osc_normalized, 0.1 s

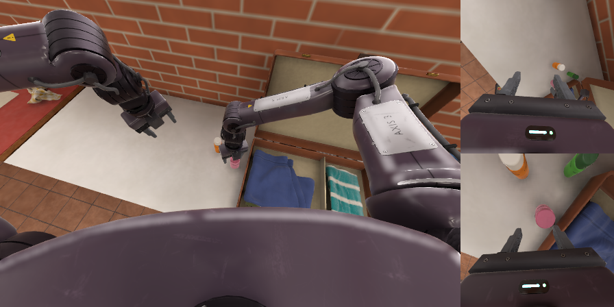R 446 -26 124, 6 1 -100, 31 -95 1, 65. L 452 207 356, 27 -1 -96, 60 -78 18, 69. Base. Camera 122 -1 755, 48 -2 -88, -4 -100 0

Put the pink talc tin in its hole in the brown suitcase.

[0.040, -0.022, 0.000, -0.003, 0.023, 0.016, -0.35, 0.002, 0.000, -0.001, 0.000, 0.000, 0.000, -0.26, 0.000, 0.000, 0.000]
